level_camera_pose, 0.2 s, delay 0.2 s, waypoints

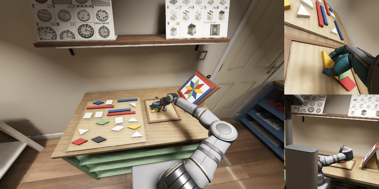R 115 621 540, 0 100 0, -79 0 61, 36, tips 13 14 105, 20 63 105, 5 62 105. Base. Camera 645, 0 64 77, 100 0 0
R529655385500600500421500561036t500500500i500500500m500500500 B500500500

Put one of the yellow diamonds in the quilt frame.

R529655385500600500421499561044t500496500i500505500m500505500 B501499500
